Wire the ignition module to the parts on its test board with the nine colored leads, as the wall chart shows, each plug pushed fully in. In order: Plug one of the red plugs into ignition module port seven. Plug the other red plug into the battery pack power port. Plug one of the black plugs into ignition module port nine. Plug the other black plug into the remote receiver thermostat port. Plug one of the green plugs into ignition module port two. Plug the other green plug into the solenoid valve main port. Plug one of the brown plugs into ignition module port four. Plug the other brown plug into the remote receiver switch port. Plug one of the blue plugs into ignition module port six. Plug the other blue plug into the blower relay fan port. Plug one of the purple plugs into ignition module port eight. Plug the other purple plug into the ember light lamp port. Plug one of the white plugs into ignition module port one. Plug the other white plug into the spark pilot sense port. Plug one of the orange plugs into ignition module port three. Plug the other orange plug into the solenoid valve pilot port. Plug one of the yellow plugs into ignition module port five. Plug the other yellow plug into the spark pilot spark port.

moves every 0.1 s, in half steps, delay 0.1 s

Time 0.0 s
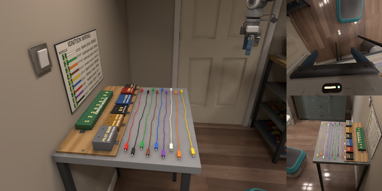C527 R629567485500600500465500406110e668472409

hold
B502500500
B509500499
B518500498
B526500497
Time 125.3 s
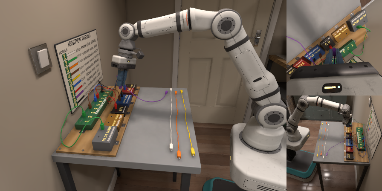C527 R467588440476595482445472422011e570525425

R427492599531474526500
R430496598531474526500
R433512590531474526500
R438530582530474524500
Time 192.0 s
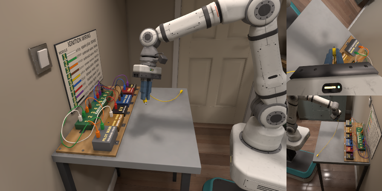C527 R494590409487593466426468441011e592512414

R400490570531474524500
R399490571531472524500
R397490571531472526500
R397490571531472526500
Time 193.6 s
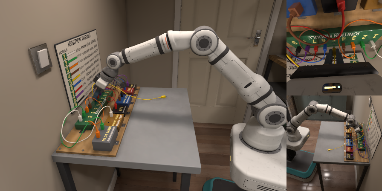C527 R432610450444582508486500401011e553538425

R491504501
R496502500
hold
hold
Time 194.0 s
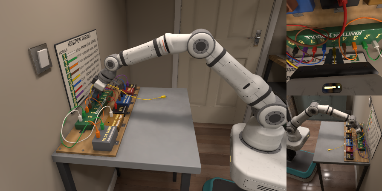C527 R430611450444582508486500401011e551541426

hold
R500504500
R501510498
R501512498
R502510501
R502510501
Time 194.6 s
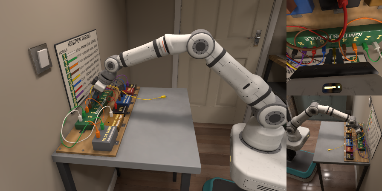C527 R430612450444582508486500401011e551541426

R500510500499500497500
R500516500500500496500
R500528500500500496500
R500536500498500493500
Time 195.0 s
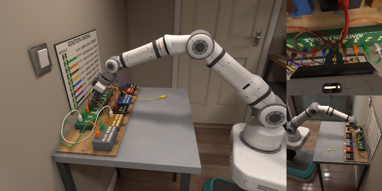C527 R430614450444582508486500401011e550542426

R500544500
R498554499498500489500
R498562499
R498562499
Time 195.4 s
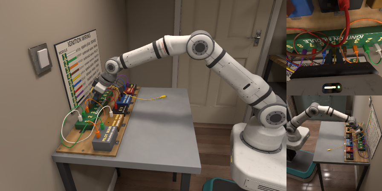C527 R430614450444582508486500401011e549543426

R498556499
R500528500498500493500
R500502500500500500500
R500496500
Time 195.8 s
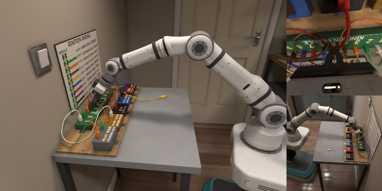C527 R430616450444583508486500401011e550543426

hold
hold
R500496500501500503511
hold
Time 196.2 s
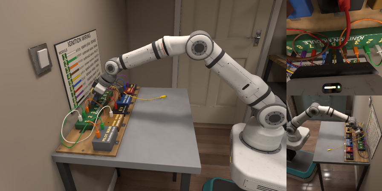C527 R430616450444583508486500401011e550542426

R500496500500500500500
hold
hold
hold
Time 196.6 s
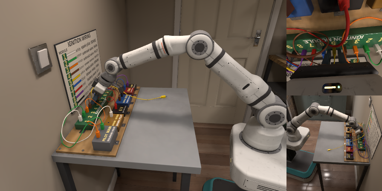C527 R430615450444583508486500401022e550542426

hold
hold
R511486500
R522470498501500498500
R538444495502496488500
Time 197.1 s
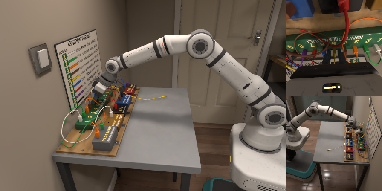C527 R431613450444583508486500401022e551541426

R551428493503494475500
R563418498503492463500
R575418504505488453500
R588432515507486447500
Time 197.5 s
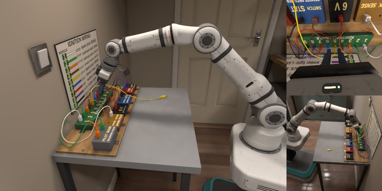C527 R443597449462592507492505400022e556536425

R598448528506486443500
R606472541507486441500
R609496551508486439500
R609516557506486438500
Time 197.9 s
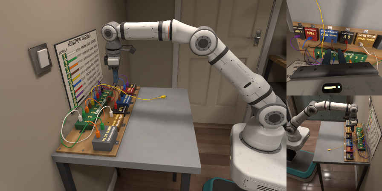C527 R465588456502599511506510401022e554538427

R606530558506486438500
R600542558506484438500
R597548555508484439500
R593556554508486439500
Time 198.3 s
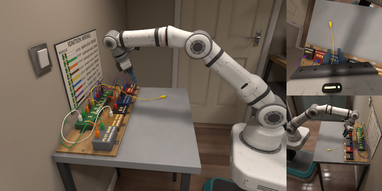C527 R487595469543589517522509403022e551543431

R588560550507486441500
R580562544506488449500
R569560538506490460500
R555554529503494475500
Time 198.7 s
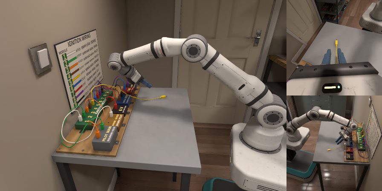C527 R505608479572564527533502406022e548547434

R542544520500496487500
R527530512
R515518506
R506510502
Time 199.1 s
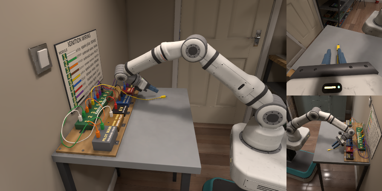C527 R513617483576558529536500407022e549547436

R502504501
hold
hold
R500500500
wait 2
R508502496
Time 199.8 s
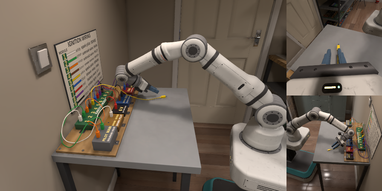C527 R513618483576558529536500407022e549547437

R517506494501500498500
R528510493501498498500
R534516495
R533520497500498500500
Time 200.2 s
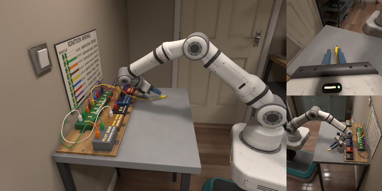C527 R518620482577557530536500407022e550545436

R525524501500498500500
R515524501
R508522501
R504518501
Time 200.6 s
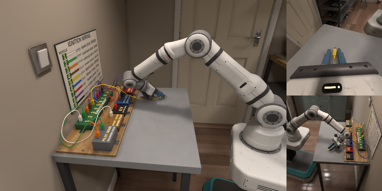C527 R523625482576557531537500407022e552543436

R500512500
hold
hold
R500504500500500500478
hold
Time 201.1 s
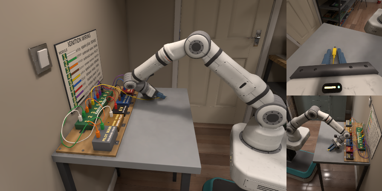C527 R523626482576557531537501407022e552544436

hold
R501504498497500501500
hold
hold
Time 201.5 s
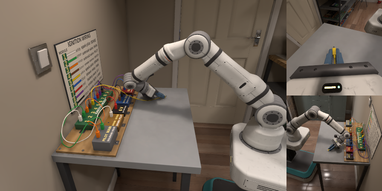C527 R523626483576557531538501407011e552544436

hold
hold
R499490497499502504500
R495470496498502506500
R491438495497504514500
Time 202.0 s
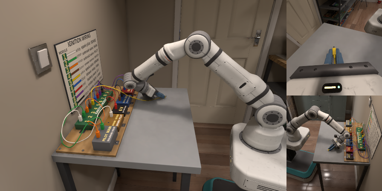C527 R523626482576557531537501407011e552543436

R484416490498506523500
R476406483497508531500
R467408473495510537500
R454418457494510540500
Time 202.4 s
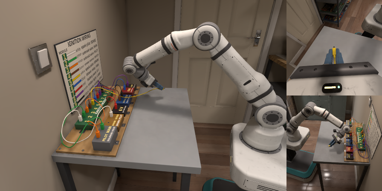C527 R519609480567570527533504406011e560534434

R442430444496510541500
R429450431496510541500
R423466425493512542500
R419474419493512542500
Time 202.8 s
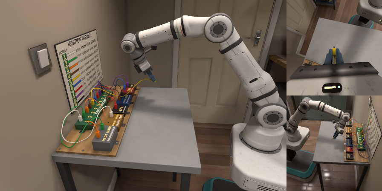C527 R507594468544588519523510403011e567527428

R418480416495512543500
R417484414494512545500
R417484414494510545500
R417484414494510545500
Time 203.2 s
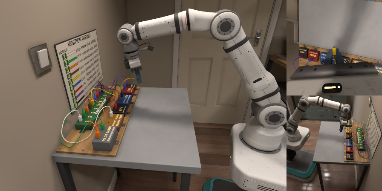C527 R489589450515598513511511401011e570524422

R416484416494512545500
R416484416494512545500
R416486416494512545500
R420498417495510543500
